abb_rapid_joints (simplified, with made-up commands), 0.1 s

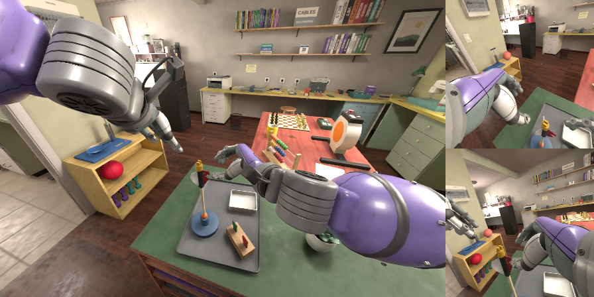R joints 99 40 -77 133 16 -62 119, 487 62 1064, 26 76 -60, 95 -9 30, 33, tips 15 23 124, 24 71 125, 6 71 125, -10 40 66. L joints 6 137 41 133 -102 67 -46, 484 175 1131, 34 -27 -90, -70 -71 -5, 53, tips 15 -13 124, 24 -81 126, 6 -81 125, -10 -40 66. Torso joints 409. Base. Camera 183 11 1311, 84 11 -53, 13 -99 0
T_ROB_R: MoveAbsJ [98.7,39.9,-77.0,133.3,15.9,-61.5,118.6], v10, fine, tool0;
T_ROB_R: g_MoveTo 33.3;
T_ROB_R: Set_thumb [14.8,22.6,124.2];
T_ROB_R: Set_index [23.6,70.9,124.9];
T_ROB_R: Set_middle [6.0,70.9,124.9];
T_ROB_R: Set_ring [-10.1,40.2,65.9];
T_ROB_L: MoveAbsJ [5.5,136.6,40.5,132.7,-101.9,66.6,-45.6], v10, fine, tool0;
T_ROB_L: g_MoveTo 53.3;
T_ROB_L: Set_thumb [14.9,-12.6,124.3];
T_ROB_L: Set_index [23.6,-81.0,125.6];
T_ROB_L: Set_middle [6.0,-80.9,125.3];
T_ROB_L: Set_ring [-9.7,-40.2,66.0];
Set_torso [408.8];
Set_base [0.0,0.0,0.0];

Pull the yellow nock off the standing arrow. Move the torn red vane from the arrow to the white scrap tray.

T_ROB_R: MoveAbsJ [98.4,39.2,-75.3,132.1,22.0,-62.2,122.1], v80, fine, tool0;
T_ROB_R: g_MoveTo 33.5;
T_ROB_R: Set_thumb [14.7,22.3,124.3];
T_ROB_R: Set_index [23.6,71.0,124.9];
T_ROB_R: Set_middle [5.9,71.1,124.9];
T_ROB_R: Set_ring [-10.0,40.2,66.0];
T_ROB_L: MoveAbsJ [-2.8,138.5,48.0,129.5,-100.4,69.0,-52.4], v400, fine, tool0;
T_ROB_L: g_MoveTo 53.2;
T_ROB_L: Set_thumb [15.1,-12.5,124.3];
T_ROB_L: Set_index [23.6,-81.1,125.6];
T_ROB_L: Set_middle [6.0,-80.8,125.3];
T_ROB_L: Set_ring [-9.7,-39.5,66.1];
Set_torso [407.8];
Set_base [-0.1,-0.1,0.0];
